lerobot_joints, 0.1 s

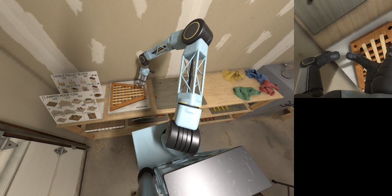R joints 32 57 44 98 -49 49 -104, 748 -5 113, -3 3 -100, -75 66 5, 16, tips 0 -21 158, 30 125 156, 0 18 160, -30 125 157. Torso joints 652. Base. Head -16 57. Camera 7 184 930, 52 -15 -84, -27 -96 0
{"j1.pos": 31.7, "j2.pos": 57.2, "j3.pos": 44.5, "j4.pos": 97.5, "j5.pos": -48.5, "j6.pos": 48.7, "j7.pos": -104.1, "grip.pos": 10, "thumb_x.pos": 0.0, "thumb_y.pos": -20.8, "thumb_z.pos": 158.0, "index_x.pos": 30.3, "index_y.pos": 124.8, "index_z.pos": 156.5, "middle_x.pos": 0.0, "middle_y.pos": 18.4, "middle_z.pos": 160.4, "ring_x.pos": -30.3, "ring_y.pos": 124.7, "ring_z.pos": 156.9, "t1.pos": 652.4, "forward.pos": 0.0, "left.pos": 0.0, "turn_left.pos": 0.0, "pan.pos": -15.9, "tilt.pos": 57.3}

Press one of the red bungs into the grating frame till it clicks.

{"j1.pos": 36.3, "j2.pos": 56.4, "j3.pos": 43.0, "j4.pos": 98.5, "j5.pos": -48.5, "j6.pos": 47.2, "j7.pos": -102.1, "grip.pos": 10, "thumb_x.pos": 0.0, "thumb_y.pos": -21.5, "thumb_z.pos": 158.3, "index_x.pos": 30.3, "index_y.pos": 124.3, "index_z.pos": 156.6, "middle_x.pos": 0.0, "middle_y.pos": 18.5, "middle_z.pos": 160.3, "ring_x.pos": -30.3, "ring_y.pos": 124.4, "ring_z.pos": 157.2, "t1.pos": 652.3, "forward.pos": 0.0, "left.pos": 0.0, "turn_left.pos": 0.0, "pan.pos": -15.9, "tilt.pos": 57.3}
